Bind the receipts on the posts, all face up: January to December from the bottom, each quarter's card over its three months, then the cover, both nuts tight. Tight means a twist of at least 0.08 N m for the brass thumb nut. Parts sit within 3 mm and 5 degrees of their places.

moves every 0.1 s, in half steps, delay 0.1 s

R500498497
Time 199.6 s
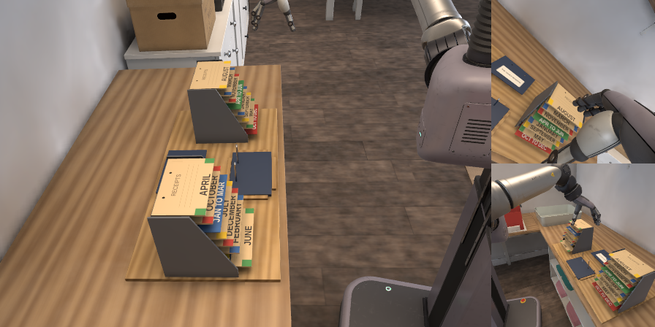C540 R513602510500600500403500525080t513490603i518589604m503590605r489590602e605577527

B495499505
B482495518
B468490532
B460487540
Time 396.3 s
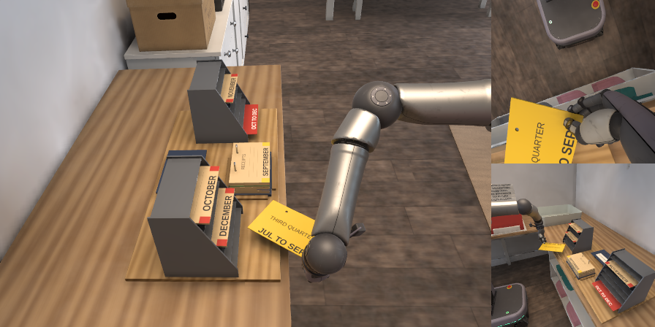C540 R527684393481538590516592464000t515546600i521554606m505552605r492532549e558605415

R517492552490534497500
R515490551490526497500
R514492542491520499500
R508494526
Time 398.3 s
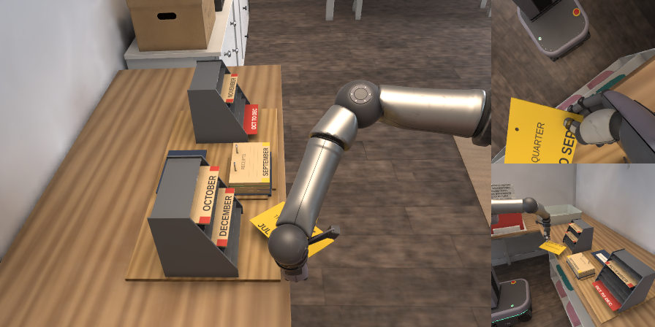C540 R520683391509546588506588453000t515546600i521554606m505552605r492532549e549604415

hold
hold
hold
R497510498
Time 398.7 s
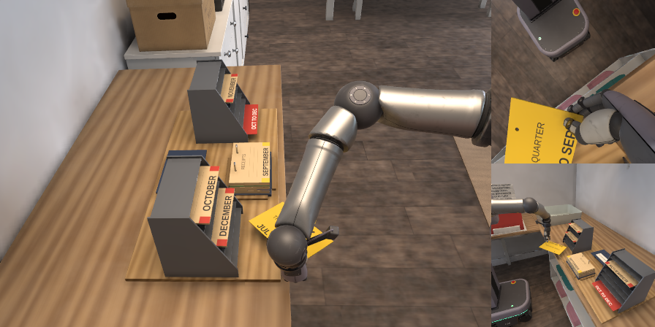C540 R520683391509546588506588453000t515546600i521554606m505553605r492532549e549604414

R492522497497498500500
R488532496
R490532497497496500500
R492522497
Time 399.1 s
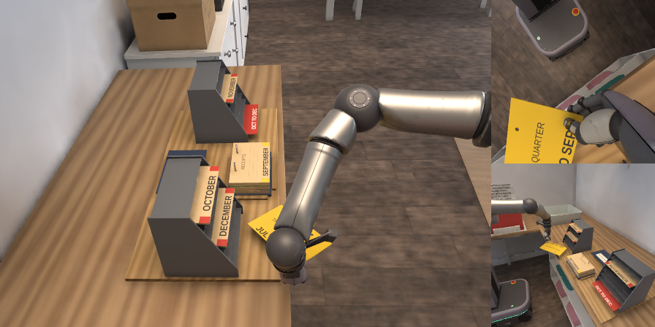C540 R519686391508547588506588452000t515546600i521554606m505553605r492532549e549606414

R497512498499498502500
hold
hold
hold
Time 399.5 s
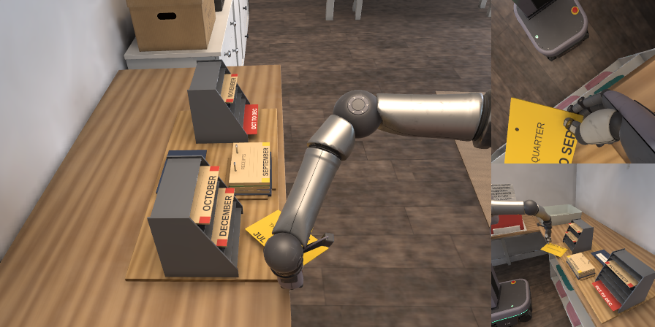C540 R518689390507548588506587452000t515546600i521554606m505553605r492532549e548608413

R501502498
R498504499
R486504499
R470502501
R447500501
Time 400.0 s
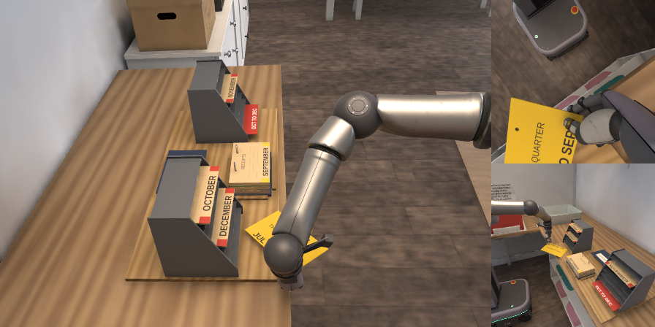C540 R517690390507548588506587452000t515546600i521554606m505553605r492532549e548608412

R432498502
R424498502
R427498502
R440498501
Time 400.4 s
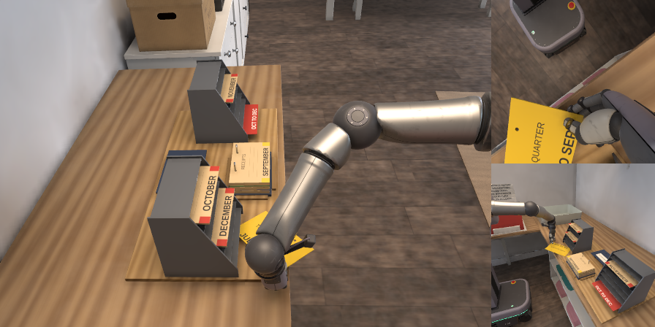C540 R508690391507548588506587452000t515546600i521554606m505552605r492532549e547611407

R454498502
R473498500
hold
R496498499
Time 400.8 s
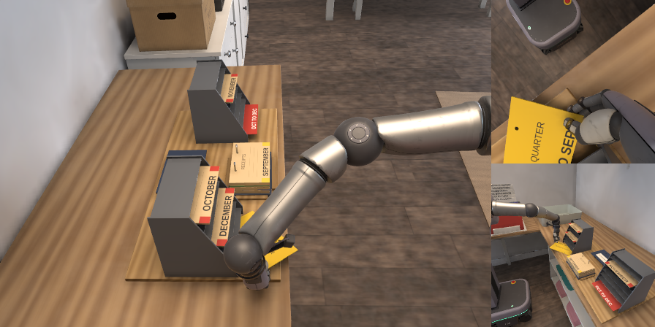C540 R499690391507548587507587452000t515546600i521554606m505552605r492532549e547615400

hold
hold
hold
hold
